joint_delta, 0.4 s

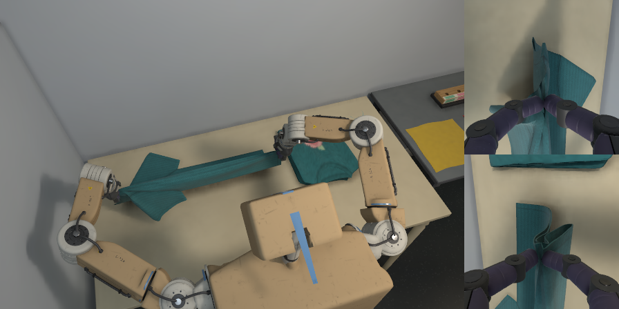R joints 117 17 -119 88 -62 2 -18, 537 -183 257, 42 0 -91, -91 0 -42, 2, tips 0 -11 144, 0 7 143. L joints 115 52 -115 80 -64 4 -62, 538 444 258, 42 0 -91, 91 0 42, 0, tips 0 10 144, 0 -5 143. Torso joints 534. Base. Camera -274 209 1409, 59 -15 -80, -28 -96 -3

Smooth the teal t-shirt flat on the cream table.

R500500500501500500500498t500524486i500468478 L500500500500500500500500t500475485i500532478
